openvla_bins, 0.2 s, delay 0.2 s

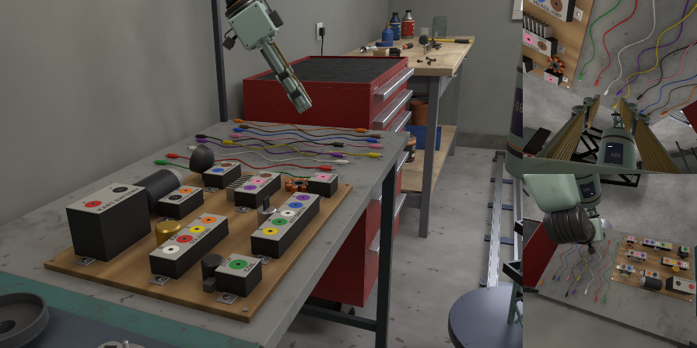R 94 -180 1167, 54 82 19, 11 -29 95, 51. Base. Camera 397, -5 -94 -34

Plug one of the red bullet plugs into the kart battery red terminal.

127 151 124 126 151 106 27 128 128 128
